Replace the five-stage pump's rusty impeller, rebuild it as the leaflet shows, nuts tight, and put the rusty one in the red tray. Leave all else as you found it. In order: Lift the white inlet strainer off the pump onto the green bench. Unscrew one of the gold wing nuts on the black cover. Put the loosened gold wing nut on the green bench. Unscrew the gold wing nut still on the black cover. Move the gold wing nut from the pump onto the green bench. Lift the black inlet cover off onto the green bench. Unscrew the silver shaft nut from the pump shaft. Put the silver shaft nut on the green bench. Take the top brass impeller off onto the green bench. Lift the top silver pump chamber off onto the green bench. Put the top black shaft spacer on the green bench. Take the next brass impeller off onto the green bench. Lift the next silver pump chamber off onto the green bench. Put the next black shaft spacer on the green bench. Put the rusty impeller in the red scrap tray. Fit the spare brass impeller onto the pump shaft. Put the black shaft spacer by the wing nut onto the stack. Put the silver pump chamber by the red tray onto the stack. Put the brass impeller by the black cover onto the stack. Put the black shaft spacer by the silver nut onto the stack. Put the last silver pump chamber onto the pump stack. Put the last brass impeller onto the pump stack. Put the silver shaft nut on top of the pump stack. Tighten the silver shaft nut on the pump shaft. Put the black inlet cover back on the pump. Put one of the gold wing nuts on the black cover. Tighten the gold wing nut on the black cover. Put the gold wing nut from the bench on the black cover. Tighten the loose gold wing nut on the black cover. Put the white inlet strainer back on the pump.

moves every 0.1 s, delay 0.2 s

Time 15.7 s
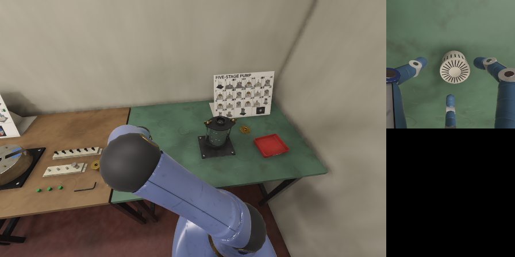C549 R451670335499600500407499536097t500445647i547527647m449529647e476554277 E491549

R539466519m499501500
R538467519m502499500
R538467520
R538467520
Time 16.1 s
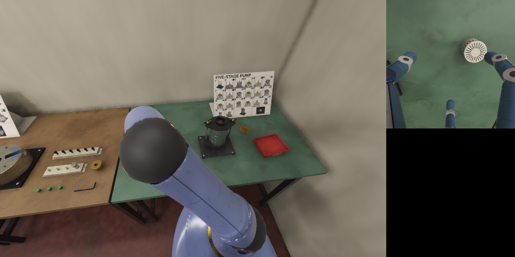C549 R467652343499600500407499536126t500429647i561535647m437536647e490544278 E491549

R538466519
R538467519e519491502
R539468519e517493503
R540469517e518493503
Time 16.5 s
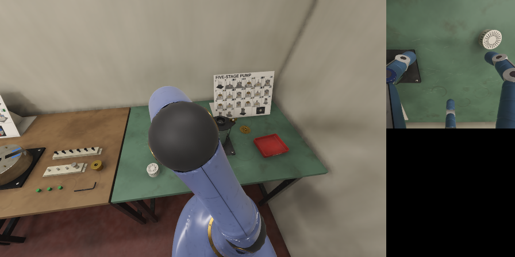C549 R483638351499600500407499536126t500429647i561535647m438535647e500539279 E491549

R543471513e520493502
R546476506e523492498
R549482499e526492495
R548491491
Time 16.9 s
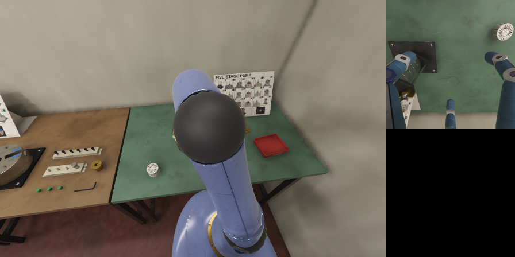C549 R498627357499600500407499536126t500429647i561535647m438535647e507537280 E491549

R544501486
R531511488
R518519493
R507523497
